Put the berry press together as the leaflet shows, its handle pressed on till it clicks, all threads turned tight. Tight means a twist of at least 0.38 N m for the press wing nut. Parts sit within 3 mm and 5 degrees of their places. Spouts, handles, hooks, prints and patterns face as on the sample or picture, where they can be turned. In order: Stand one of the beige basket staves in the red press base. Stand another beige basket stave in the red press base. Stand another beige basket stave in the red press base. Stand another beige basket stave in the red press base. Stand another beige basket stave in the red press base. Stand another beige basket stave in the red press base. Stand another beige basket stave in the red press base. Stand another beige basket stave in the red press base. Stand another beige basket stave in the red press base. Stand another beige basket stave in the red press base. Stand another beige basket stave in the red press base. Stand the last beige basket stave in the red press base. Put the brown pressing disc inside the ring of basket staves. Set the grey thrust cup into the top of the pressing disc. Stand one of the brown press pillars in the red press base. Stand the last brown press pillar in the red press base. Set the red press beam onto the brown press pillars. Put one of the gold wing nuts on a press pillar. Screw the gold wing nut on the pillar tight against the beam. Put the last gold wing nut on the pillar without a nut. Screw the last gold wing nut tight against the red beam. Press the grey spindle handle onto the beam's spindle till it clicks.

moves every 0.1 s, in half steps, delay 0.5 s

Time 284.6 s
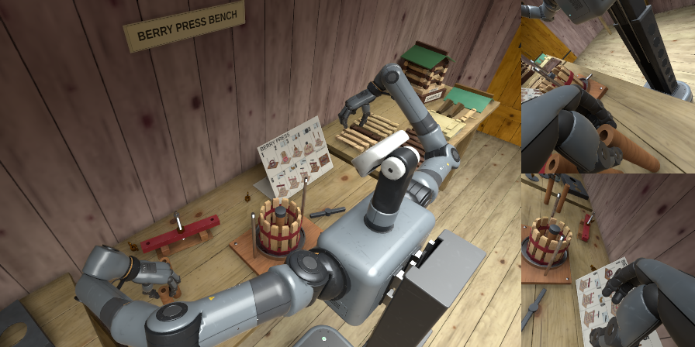C540 R591660514500600499400500495047t517515624i526579625m506578624r487540566e660666465 L429709366501600500406500467023t516475623i525435625m506435624r487459558e464636307

L532382530502474490500
L541388538502476490500
L549396546502476490500
L558404554503474488500
L567410560503474488500
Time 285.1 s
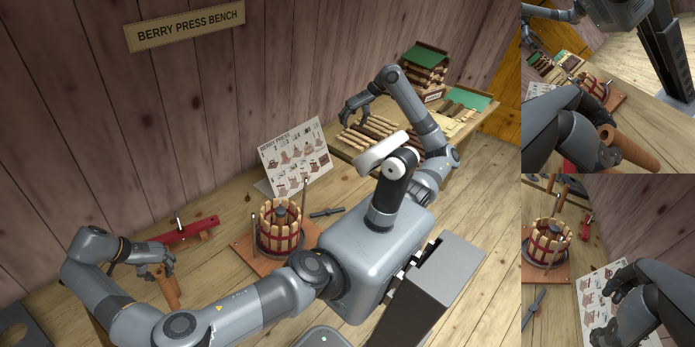C540 R591660514500600499400500495047t517515624i526579625m506578624r487540566e660666465 L432682369506600501413506451023t516475623i525435625m506436624r486458556e468634301

L572418565504474491500
L577428568504474491500
L581436571506474491500
L582444575506474491500
L585450578506474491500
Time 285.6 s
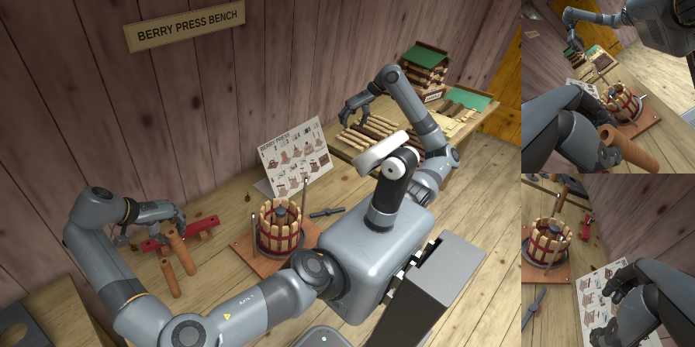C540 R591660514500600499400500495047t517515624i526579625m506578624r487540566e660666465 L446654382514599505428514432023t516475623i525435625m506436624r486458556e470633300

L587460579508474492500
L584474576508476493500
L565502559505486495500
L539528537
L515538518502498498500
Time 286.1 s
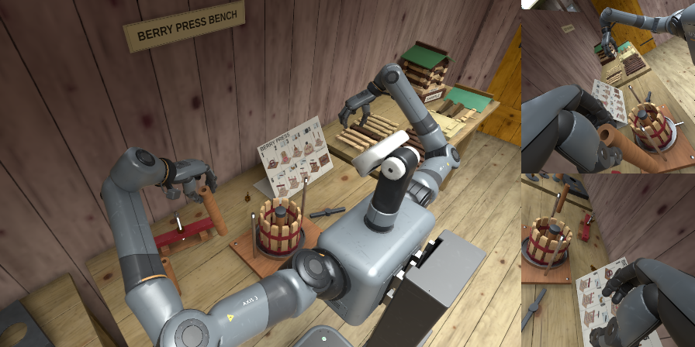C540 R591660514500600500400500495047t517515624i526579625m506578624r487540566e660666465 L469637402519597513448522417023t516475623i525435625m506436624r486458556e469630302

L501536504
L498522500t503485496i499509497m500506498r500499500
hold
hold
R502500500
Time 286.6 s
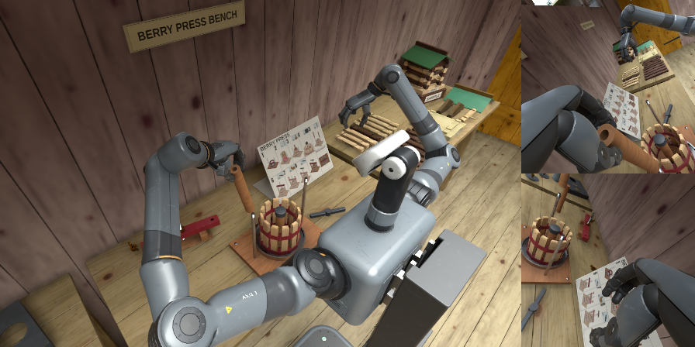C540 R591660514500600499400500495047t517515624i526579625m506578624r487540566e660666465 L484638416521596519458526413023t516475623i525435625m506436624r486458556e467629305

L500500500
L502504498
L504508499
L504508499
L504508501t501485496i499510497
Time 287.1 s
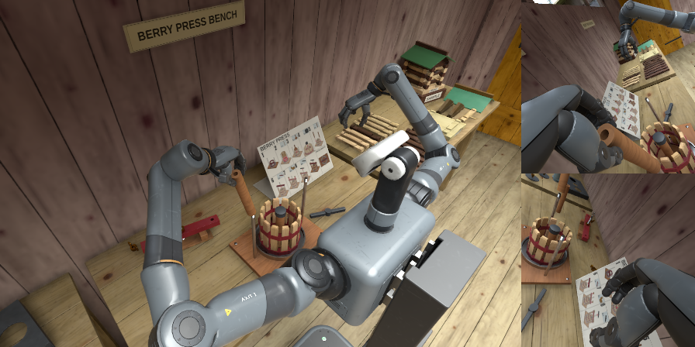C540 R591660514500600499400500495047t517515624i526579625m506578624r487540566e660666465 L483641416521596519459527413023t517475623i525435625m506437624r486457556e468629304

L502510500
L500510500
hold
hold
hold
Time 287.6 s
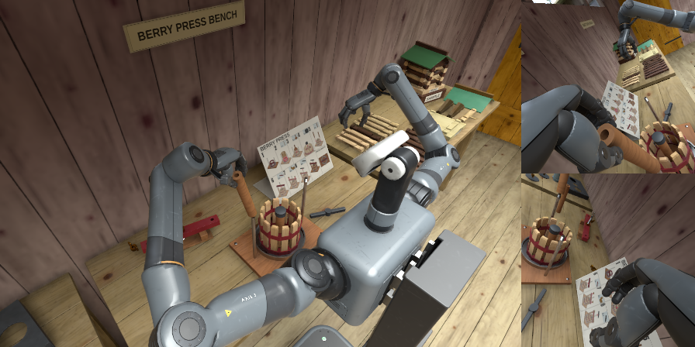C540 R591660514500600499400500495047t517515624i526579625m506578624r487540566e660666465 L484643416521596519459527413023t517475623i525435625m506437624r486457556e468630304

L513496513492500507500
L525492528485500513500
L529492535482500516500
L530494533482498516500
L532498530484498517500
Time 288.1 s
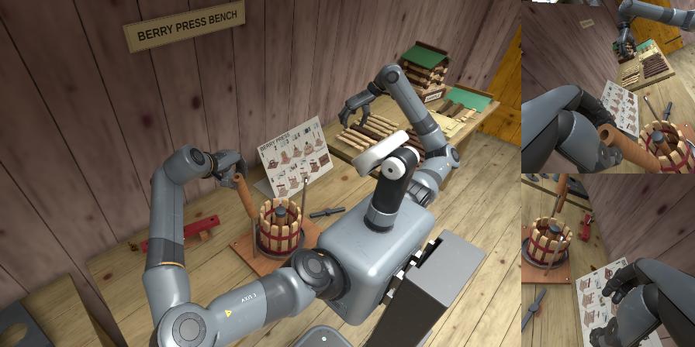C540 R591660514500600499400500495047t517515624i526579625m506578624r487540566e660666465 L484644416521596519459527413023t517475623i525435625m506436624r486457556e468630303

L531500525486500517500
L519500515
L505500505497500503500
L498498500
hold
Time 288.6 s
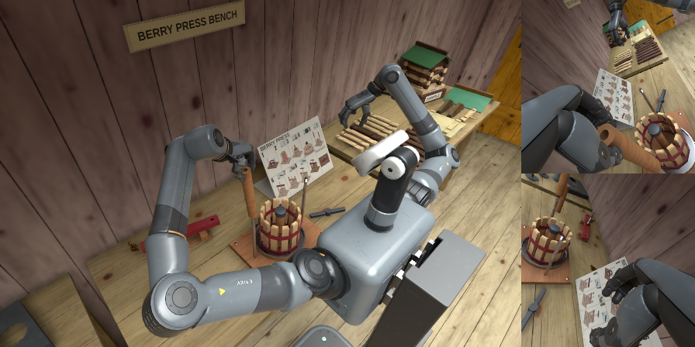C540 R591660514500600499400500495047t517515624i526579625m506578624r487540566e660666465 L491643423507600504457507410023t517475623i525435625m506436624r486457556e463623318

hold
Lt500485496
L502516500
L500544500
L498564500
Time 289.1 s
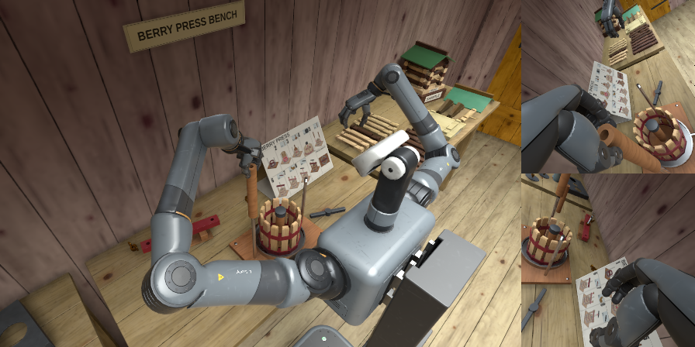C540 R591660514500600499400500495047t517515624i526579625m506578624r487540566e660666465 L493643425502600500456501410023t517475623i525435625m506436624r486457556e462621323

L498572498
L500572498
L502570500t502487497i499509497m500505498
L502570500t502488498i499508498m500504499
L500570500t502490498i500507498e499508494
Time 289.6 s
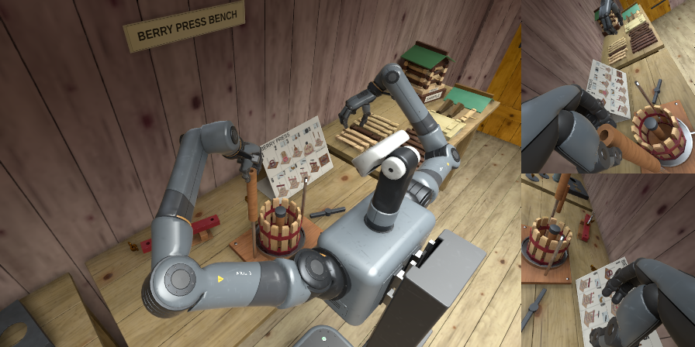C540 R591660514500600499400500495047t517515624i526579625m506578624r487540566e660666465 L493651425502600500457501410023t516474623i525435625m506436624r486457556e462623321

L500570498
L500568498502502500500t501489498
L500570498
L498570500
L500568500
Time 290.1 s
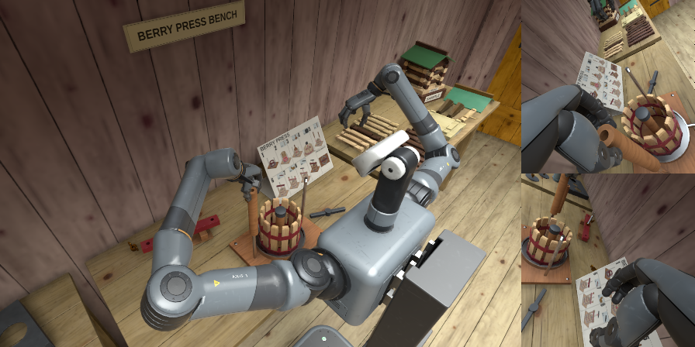C540 R591660514500600499400500495047t517515624i526579625m506578624r487540566e660666465 L494671425503600500456501410023t516475623i525435625m506436624r486457556e461627319

L500570500t501487497i499508498m500505499
L500566500t502485496i499509497m500506498
L500560498i499510497
L500546498t502485496
L502530500
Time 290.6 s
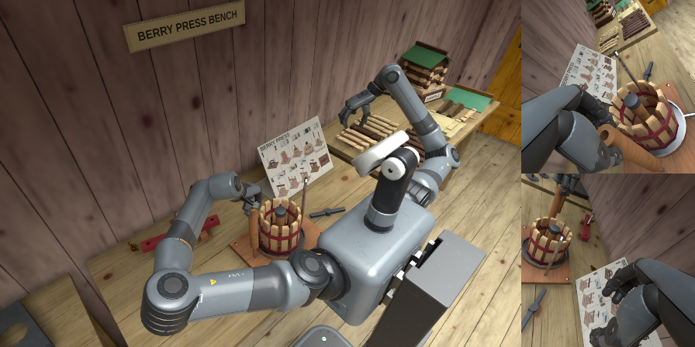C540 R591660514500600499400500495047t517515624i526579625m506578624r487540566e660666465 L494690425502600501456502410023t516475623i525435625m506436625r486457556e459631320

L500516500
Lt501490498i499507498m500503499
hold
hold
L500500500t501495499i500504499m500502499
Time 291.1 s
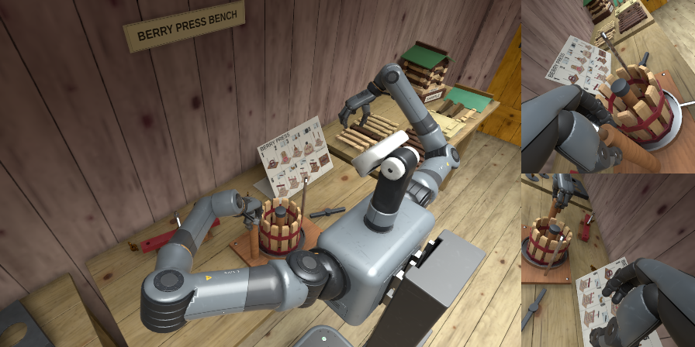C540 R591660514500600499400500495047t517515624i526579625m506578624r487540566e660666465 L494705425502600501455502410023t516475623i525435625m506436625r486457556e457634323

Lt500499500i500501500m500501500
Lt500501500i500499500m500499500
Lt500501500i500498500m500498500
Lt500502500i500498500m500497500
Lt500502500i500497500m500497500
Lt500507500i501492500m500490500r500502504
Lt501505500r500503506
Lr500502507
Lr500501506
hold
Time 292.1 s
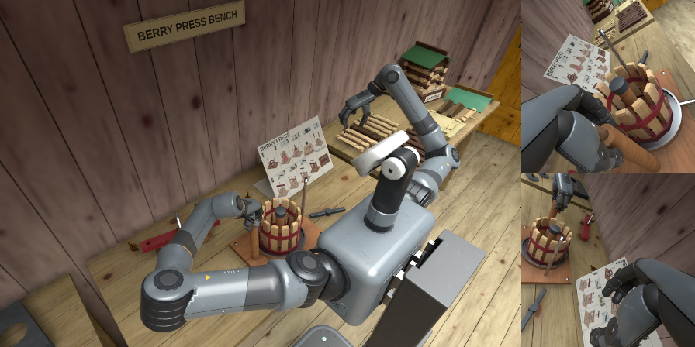C540 R591660514500600499400500495047t517515624i526579625m506578624r487540566e660666465 L494705425502600501456502410028t516478624i525432625m506433625r486457556e457634323

Lr500500502
Lr500500501
Lr500500501
hold
hold
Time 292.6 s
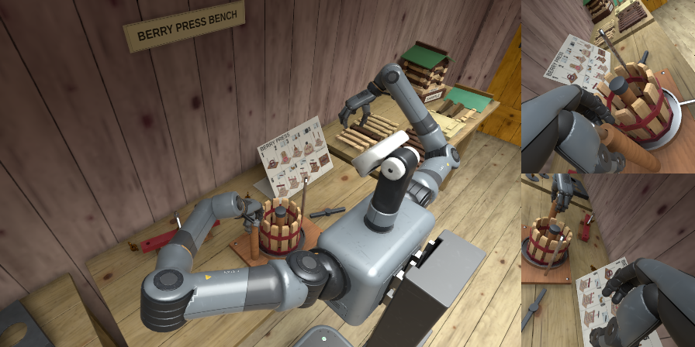C540 R591660514500600499400500495047t517515624i526579625m506578624r487540566e660666465 L494705425502600501456502410042t517483624i526425625m506424625r487460565e457634323

L500474500
L500444498t500502500i500497500m500497500
L498414498t500503500i500496500m500496500
L489400493500504500500t500503500e515476477
L450424475500518500500i500498500
L408460453498530500500
L384486441498536500500
L376496440500536500500
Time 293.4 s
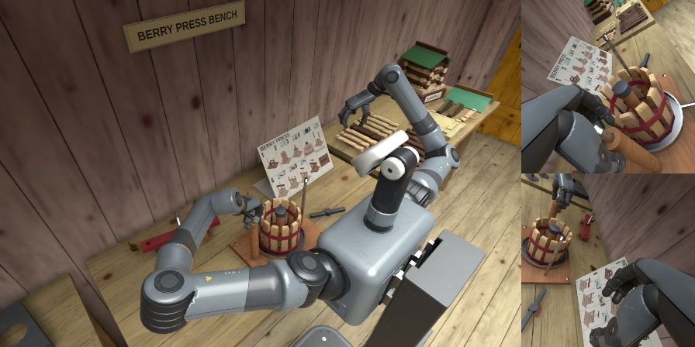C540 R591660514500600499400500495047t517515624i526579625m506578624r487540566e660666465 L493697425502600501456502410045t517484624i526423625m506422625r487460567e458632320

L378502442500536500500
L382506443498536502500
L383510443497538503500
L382516443498538502500
L383528443498536502500e482506537
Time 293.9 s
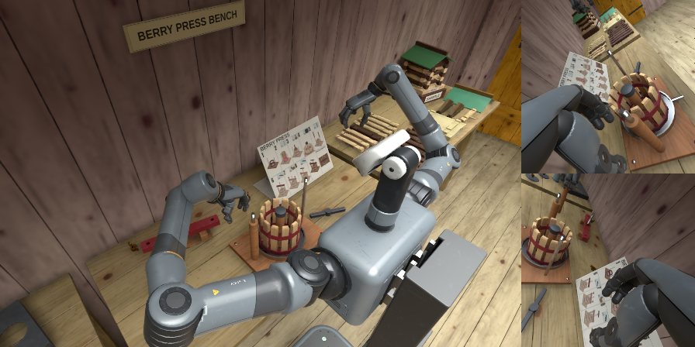C540 R591660514500600499400500495047t517515624i526579625m506578624r487540566e660666465 L474683415502600500437502422049t517486624i527420625m506420625r487460567e462633311

L389538445500534502500
L411542456499530504500
L439548470497524503500
L465546482498514502500
L485538493
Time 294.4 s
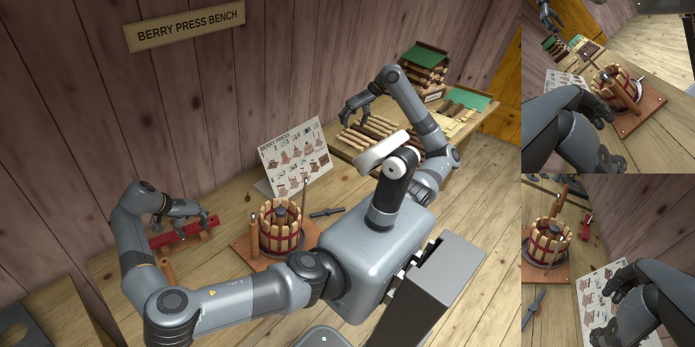C540 R592660514500600499400500495047t517515624i526579625m506578624r487540566e660666465 L442685399502600500414502448049t517486624i527420625m506420625r487460567e459635316

L495522497
hold
L500500500500500502500
L502500500
hold
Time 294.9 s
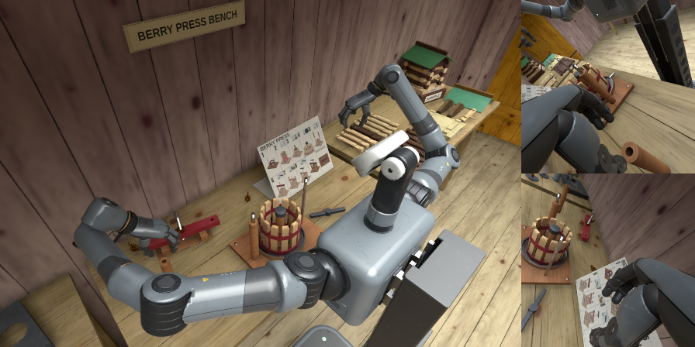C540 R591660514500600499400500495047t517515624i526579625m506578624r487540566e660666465 L424696391502600500406502467049t517486624i527420625m506420625r487460567e455639323

L500504500
L500524500
L500546500
L500550500
L498542500500500502500
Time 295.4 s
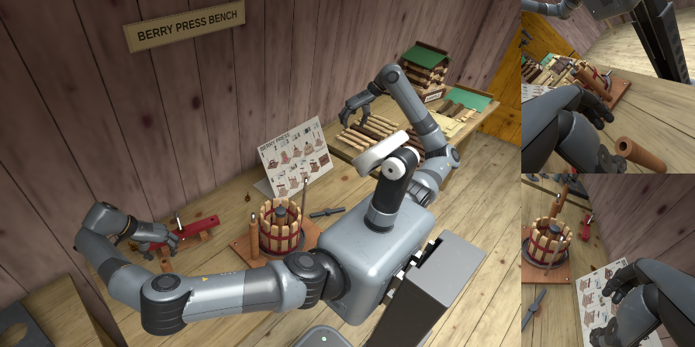C540 R591660514500600499400500495047t517515624i526579625m506578624r487540566e660666465 L424698390501600500406501467049t517486624i527420625m506420625r487460567e455639323

L500534500
L502528500
L502516498
hold
L498500500
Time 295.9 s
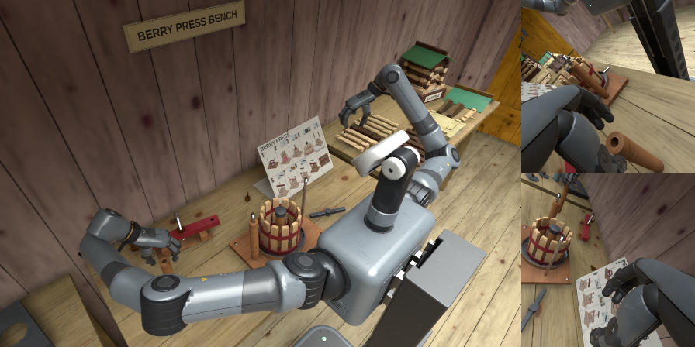C540 R591660514500600499400500495047t517515624i526579625m506578624r487540566e660666465 L424706390501600500406500467049t517486624i527420625m506420625r487460567e454642324

Lt500497500i500503500m500503500
Lt500494500i500505500m500505500
Li500505500m500505500
Lt500496500i499505500m500505500
Lt500496500i499506500m500505500
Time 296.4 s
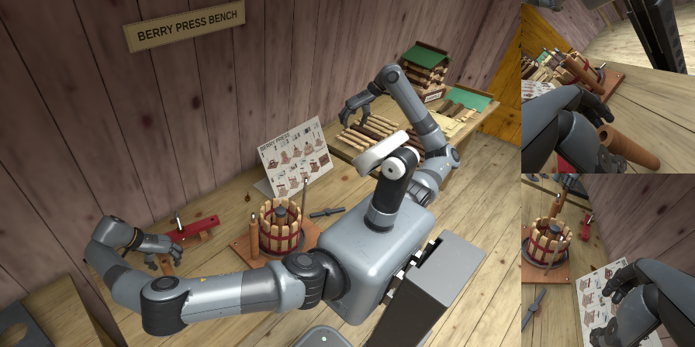C540 R591660514500600499400500495047t517515624i526579625m506578624r487540566e660666465 L424711390500600499406500467049t517486624i527420625m506420625r487460567e454643324

Li499506500m500505500
Lt500496500i499506500m500505500
Lt500496500i499506500m500506500
Lt500496500i499506500m500506500
Lt500499500i499506500m500506500
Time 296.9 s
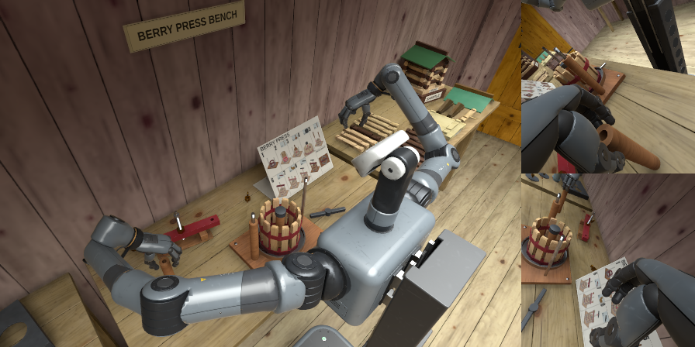C540 R591660514500600499400500495047t517515624i526579625m506578624r487540566e660666465 L423711390500600500406500467037t517480624i526427625m506427625r487460567e454643324

Lt500496499i500502499m500501499
Lt501489498i500504498m500503498r500500498
Lt501483496i500506498m500505497r500500497
Lt501483496i499508498m500507497r500500497
Li499509498m500508497r500500497
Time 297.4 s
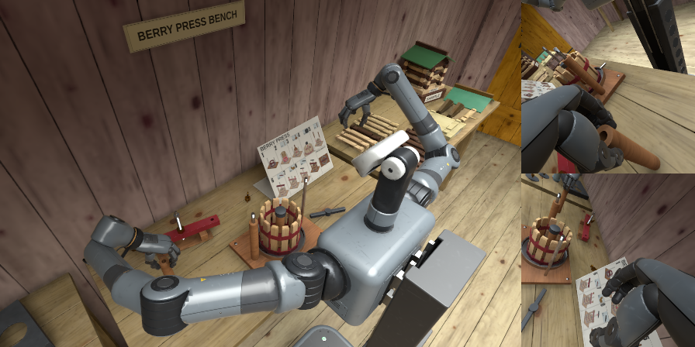C540 R591660514500600499400500495047t517515624i526579625m506578624r487540566e660666465 L423711390500600500406500467025t517477624i525435625m506435625r487460567e454643324

Lt502484496r500500497
Lr500500497
Lr500500497
hold
L500496500r500499497
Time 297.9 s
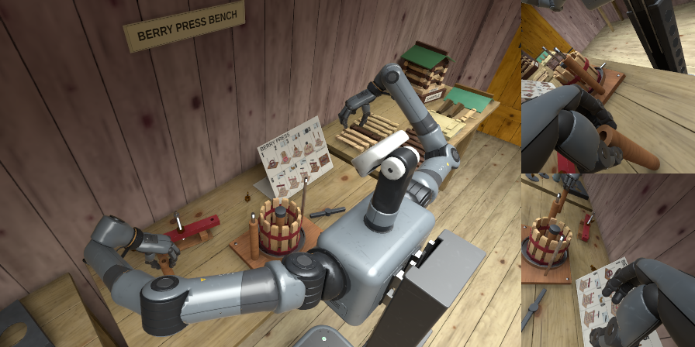C540 R591660514500600499400500495047t517515624i526579625m506578624r487540566e660666465 L423711390500600500406500467023t516474623i525436625m506435625r487460564e454643324

L500476500500502500500
L502450500
L509416504502504498500r500499499
L518390510505508497500
L531380517505510495500e508468500
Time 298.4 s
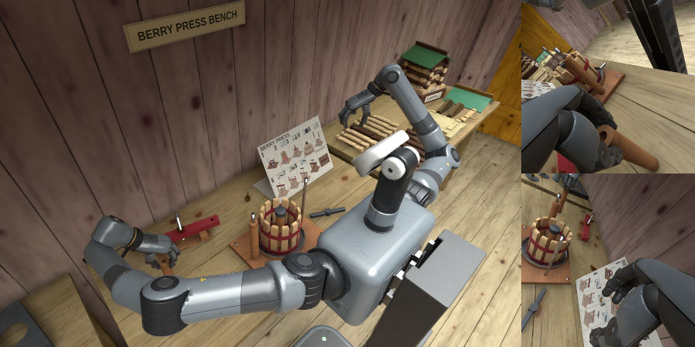C540 R591660514500600499400500495047t517515624i526579625m506578624r487540566e660666465 L423711390500600499406500467023t517475623i525436625m506435624r487460559e454643324

L545382526503510495500e507468506
L557390537503508495500e504474509
L568398546505508495500e504476511
L577408550505510495500
L584416554505510495500
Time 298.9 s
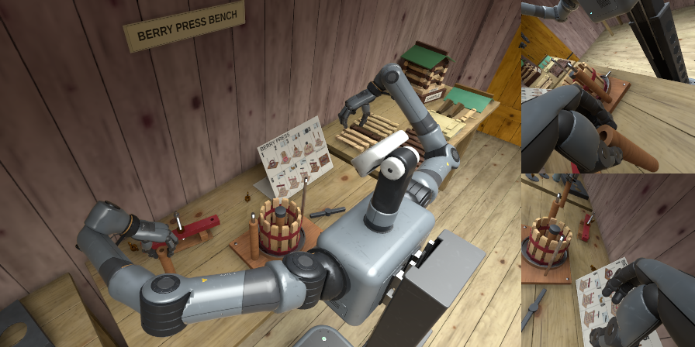C540 R591660514500600499400500495047t517515624i526579625m506578624r487540566e660666465 L426691392501600502404502472023t517475623i525436625m506435624r487458557e456637323

L589426559505510495500
R500500500 L593432562503510495500
L596438564504510493500
L598444565506508493500e502476546
L600450565506508493500
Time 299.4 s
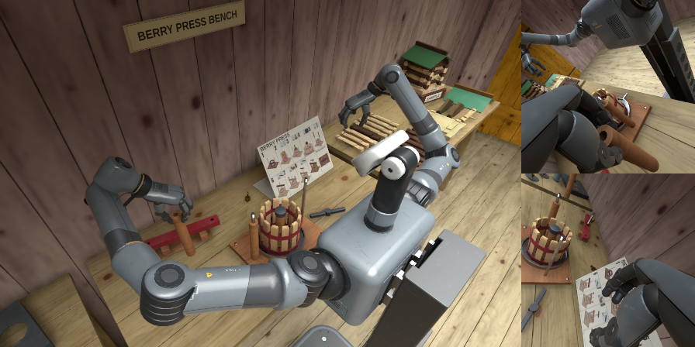C540 R591660514500600499400500495047t517515624i526579625m506578624r487540566e660666465 L444663404506600506402507480022t517475623i525436625m506435624r487458557e457630327

L602452566505510495500
L604456568505510495500
L606460568506508493500
L606466568506508493500
L603470570506510493500e524478575
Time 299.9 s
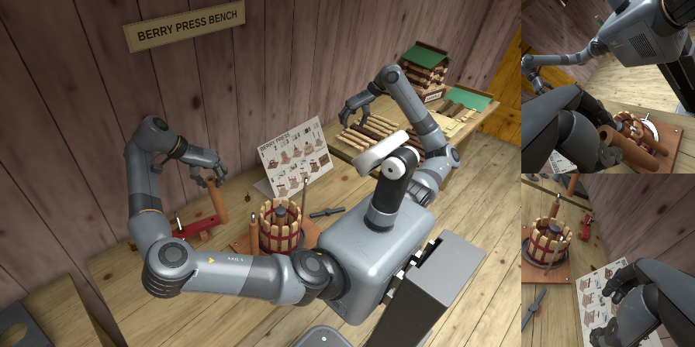C540 R591660514500600499400500495047t517515624i526579625m506578624r487540566e660666465 L470646421511599509401512489022t517475623i525436625m506435624r487458557e457625339

L605474570506510493500
L607478571505508495500
L607486571505508495500
L602500568505508495500
L575524551
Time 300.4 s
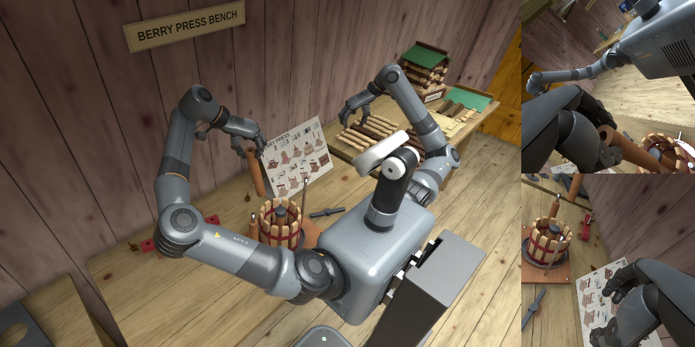C540 R591660514500600500400500495047t517515624i526579625m506578624r487540566e660666465 L499635440517598511401517499022t517475623i525436625m506435624r487458557e461619359

L544542530503502497500
L516546512
L500538502
L496522499
hold
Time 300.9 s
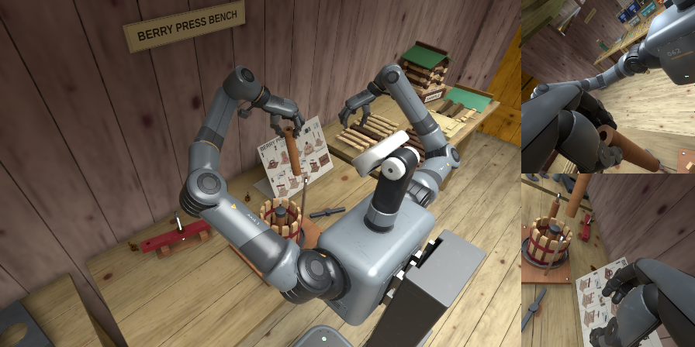C540 R592660514500600500400500495047t517515624i526579625m506578624r487540566e660666465 L528632458522597512403521508022t517475623i525436625m506435624r487458557e471618380

hold
hold
hold
L496502499
L498508500
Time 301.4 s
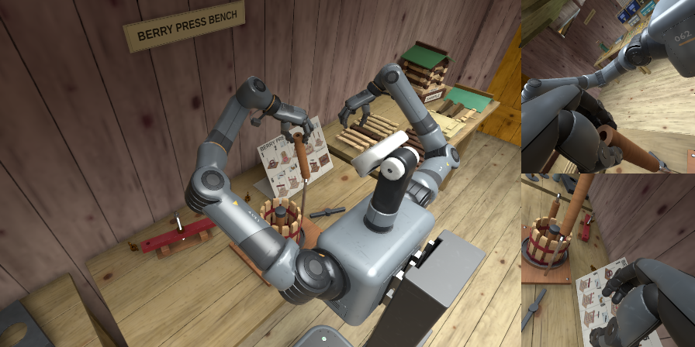C540 R591660514500600500400500495047t517515624i526579625m506578624r487540566e660666465 L531641461523596513403522508022t517475623i525436625m506435624r487458557e470621381

L500510500
L500510500
L500510500
L500508500
hold
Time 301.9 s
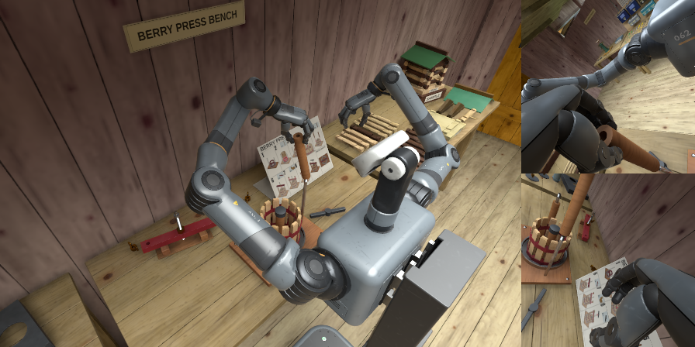C540 R591660514500600499400500495047t517515624i526579625m506578624r487540566e660666465 L531642461523596513403522508022t517475623i525436625m506435624r487458557e470621381

hold
hold
hold
L513498507496498507500
L524496513491498514500
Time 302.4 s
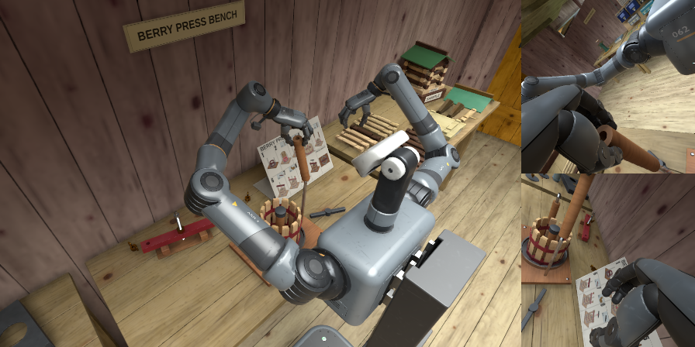C540 R591660514500600499400500495047t517515624i526579625m506578624r487540566e660666465 L531644461523596513403522508022t517475623i525436625m506435624r487458557e469622381

L531496517490500516500
L533496520490500516500
L529498519490498516500
L527498516491498514500
L527500516491500514500
L527500516491500514500
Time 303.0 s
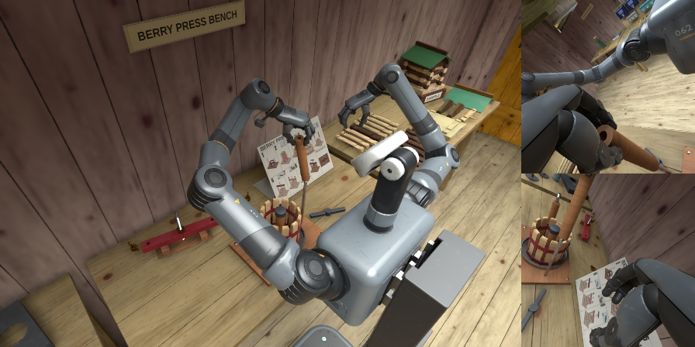C540 R591660514500600500400500495047t517515624i526579625m506578624r487540566e660666465 L534644463517598509402516507022t517475623i525436625m506435624r487458557e475619386

L518500510496500509500
hold
hold
hold
hold
